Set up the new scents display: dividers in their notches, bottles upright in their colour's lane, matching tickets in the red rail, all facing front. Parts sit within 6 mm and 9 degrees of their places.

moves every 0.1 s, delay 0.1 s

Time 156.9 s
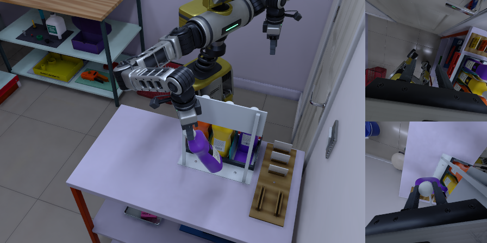C546 R505700431512599502479501598033e455679477 L593705554513599496471500404049e635637608

hold
R500498501
R501496501
hold
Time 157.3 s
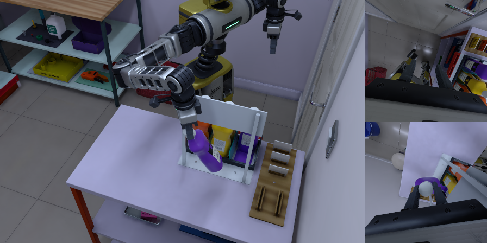C546 R505700431512599502479501598033e454677477 L593705554513599496471500404049e635635607

B500500499
B500500492
B500500478
B500500462
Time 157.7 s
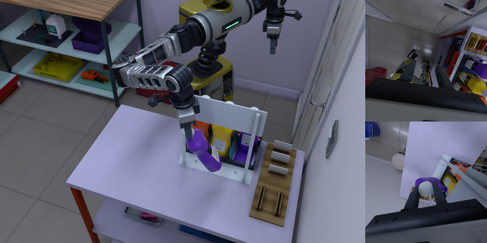C546 R501700432512599501482501598033e451677479 L593705552513599495468500405049e636635604

R498498501 L499499500 B500500449
R498498501 B500500440
B500500433
R500497501 B500500431
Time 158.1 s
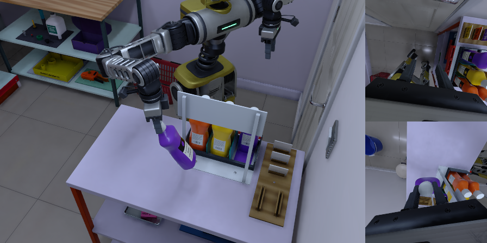C546 R478700438513599499497501600033e438677490 L587705543512599494454500411049e638635590

B500500432
B500500438
B500500447
B500500459
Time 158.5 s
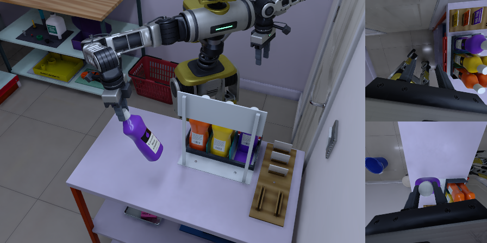C546 R449700451512599497517501599033e421677511 L577705532511599491437500422049e636635568

B500500473
R502498499 B500500488
R503498499500500499500 L501500501
hold
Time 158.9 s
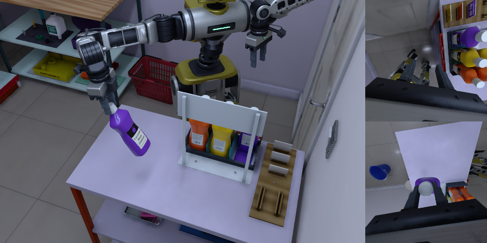C546 R440700457512599496524501597033e415677521 L574705529510599491432500427049e634635558

hold
hold
R504495505499498498500
R509491510497494497500
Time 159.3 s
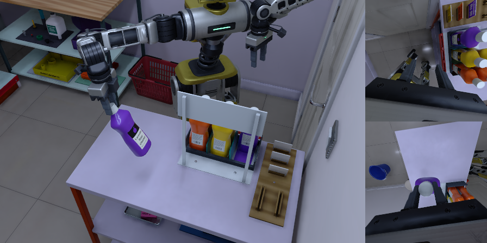C546 R441699457512599496523501597033e415677521 L574705529510599491432500427049e635635559

R516485517495490496500
R521481523494487496500
R525479527493485496500
R528477528492484496500
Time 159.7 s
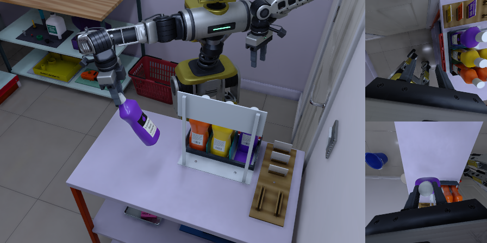C546 R450693467518598491504509600033e413678525 L574705529510599491432500427049e635635559

R529477527492484496500
R530477527492484497500
R531476526491484498500
R532476525491484499500
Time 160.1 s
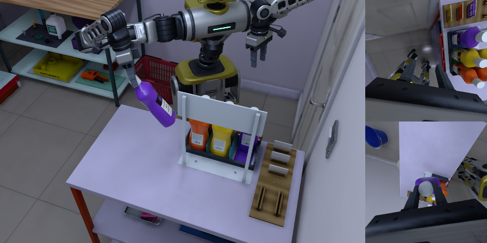C546 R461685477523596485483519597033e412678527 L574705529510599491432500427049e635635559

R534476524491484500500
R536476523491484501500
R538476520491485502500
R540476517491485503500e517475478
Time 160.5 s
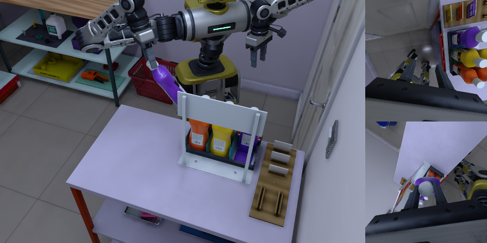C546 R476675487525594478460531586033e414674522 L574705530510599491432500427049e635635559

R542477513491485505500e524469475
R543478509492486507500e531465473
R545480504493487509500e535460477
R546482499494488510500e538454486
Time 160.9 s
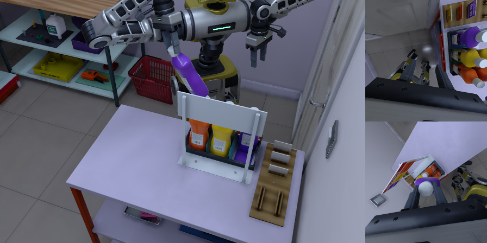C546 R495666492519594472438534571033e425661511 L574705530510599491432500427049e635635559

R546484493495488511500e540453494
R546486487496488511500e544455498
R547488483497489511500e546458502
R547489480497489510500e548463504
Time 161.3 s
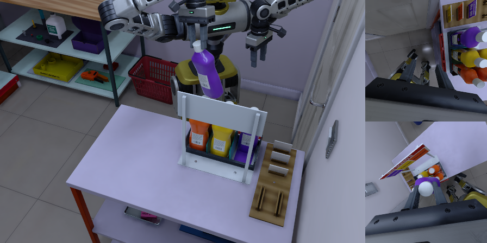C546 R515660488507595468421525556033e443640507 L574705530510599491432500427049e635635559

R546491477497488509500e550475500
R545493475498488508500e552483498
R544496473499489508500e552488499
R544497472499489507500e553494497
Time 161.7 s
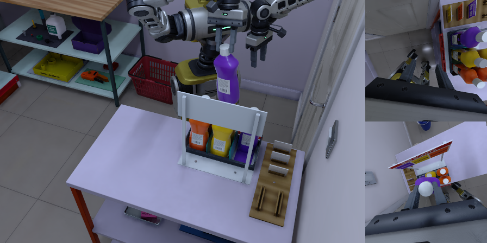C546 R535657478498594466410513541033e466628507 L574705529510599491432500427049e635635559

R544501472499488506500
R542506472499488505500
R535517474499490505500
R526527480499493504500
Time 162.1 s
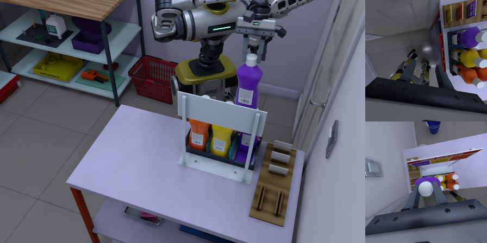C546 R554659466495593464403504525033e489628505 L574705529510599491432500427049e635635559

R513538489500496502500
R503543496
R498537499
R498524500
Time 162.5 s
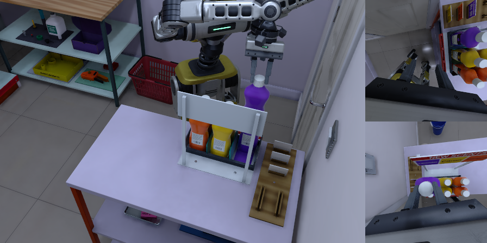C546 R559678462494593463402501520033e493636499 L574705529510599491432500427049e635635559

R500512502
R500504501
hold
hold
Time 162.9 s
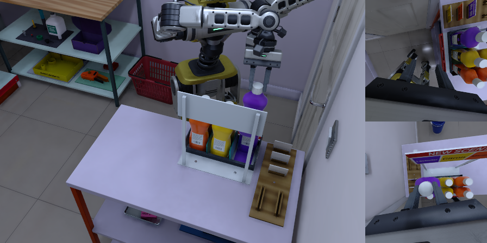C546 R560682462494593464402501520033e493637498 L574705530510599491432500427049e635635559

R499498501
hold
R500499501
R500505501500500501500
R500514501501499502500
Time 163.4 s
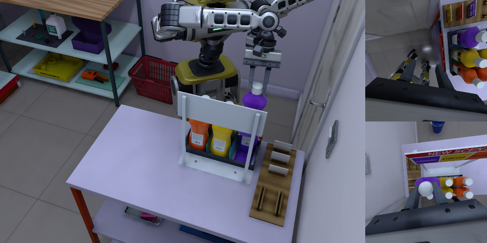C546 R559682462494593464402501520033e493637498 L574705529510599491432500427049e635635559

R500526502
R500535502
R500539502
R500540502e502511493
